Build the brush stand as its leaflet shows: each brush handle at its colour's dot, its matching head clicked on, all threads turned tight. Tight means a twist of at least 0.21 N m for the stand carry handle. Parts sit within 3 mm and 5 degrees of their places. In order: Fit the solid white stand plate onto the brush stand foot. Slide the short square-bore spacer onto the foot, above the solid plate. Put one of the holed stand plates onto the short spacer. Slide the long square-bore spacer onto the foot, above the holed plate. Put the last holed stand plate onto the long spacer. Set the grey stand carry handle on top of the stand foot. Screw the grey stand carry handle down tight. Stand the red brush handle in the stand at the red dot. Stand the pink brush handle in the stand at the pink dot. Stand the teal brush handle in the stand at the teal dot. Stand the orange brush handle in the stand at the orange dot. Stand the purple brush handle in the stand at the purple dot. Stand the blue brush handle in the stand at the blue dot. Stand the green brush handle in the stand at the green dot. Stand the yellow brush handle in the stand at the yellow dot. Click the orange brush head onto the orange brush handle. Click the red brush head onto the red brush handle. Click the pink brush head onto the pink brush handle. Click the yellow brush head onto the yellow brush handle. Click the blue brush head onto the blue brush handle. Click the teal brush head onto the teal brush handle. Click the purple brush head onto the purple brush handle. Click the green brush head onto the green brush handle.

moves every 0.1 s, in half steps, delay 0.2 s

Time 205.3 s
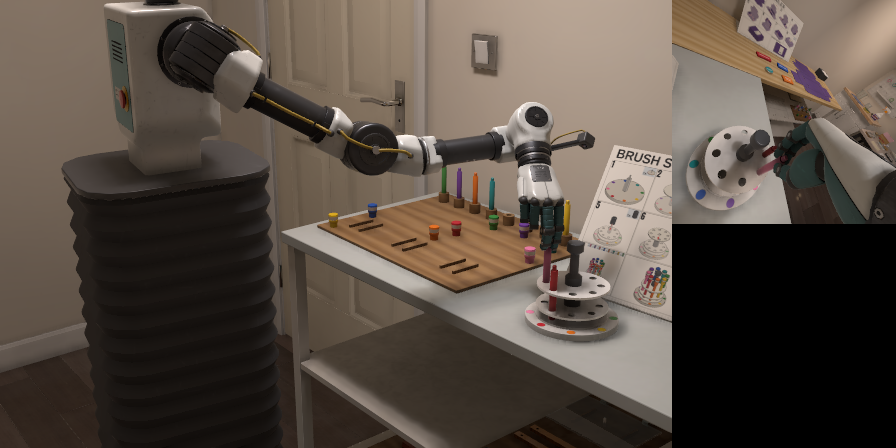C520 R592644611499599490499490400003t516538624i524558625m507556626r489543556l478542551e512602635

R497528500
R497516500
hold
hold
hold
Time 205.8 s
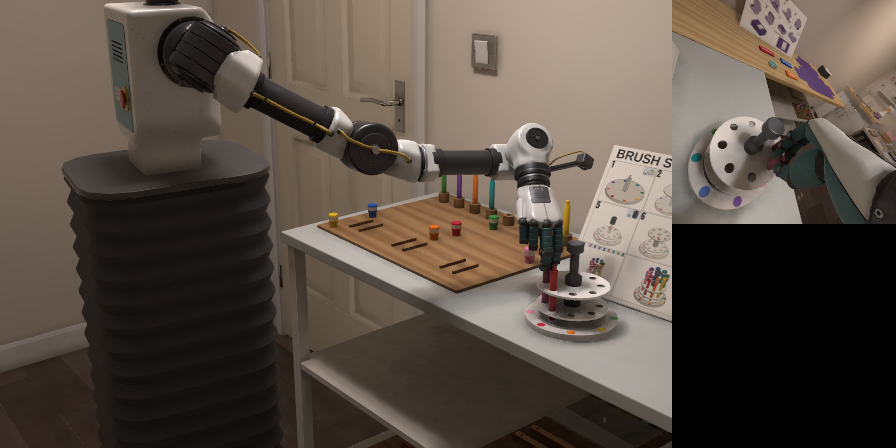C520 R592652611499599490499490401003t516538624i524558625m507556626r489543556l478542551e512602635

Rt500506498i499496499m500497499
Rt499500500i500499500m500499500
Rt500498500i500502500m500502500
Rt500496500i500504500m500504500
Rt500493500i500508500m500509500r500499502l500499501
R496490501i499507500m500508500r501497503l501498505
R496468501t500496500i499502500m500504500r500498506l500499503
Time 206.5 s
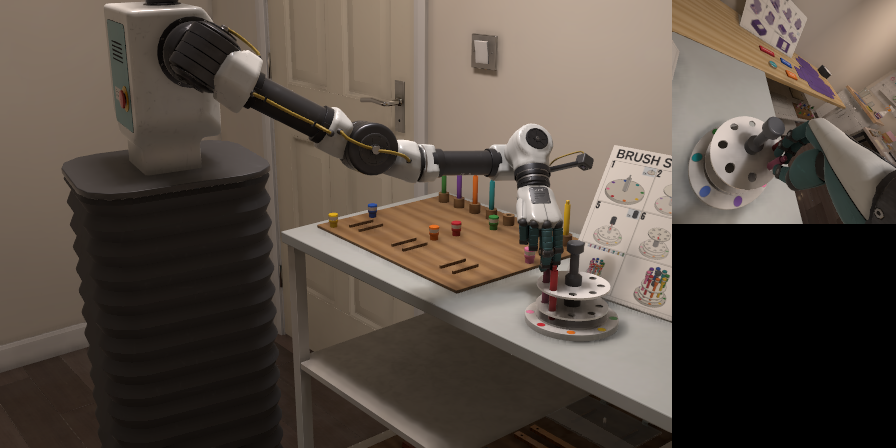C520 R592652611499599490499490400010t515535625i524561625m507559626r489543556l478542551e512602635

R496446504500498500500r500499504l501498505
R494450520500486500500i500498500l501499504
R491468540499472499500r500500502
R490486549499464499500r500500502
R493496547500464500500r500500502l500500502
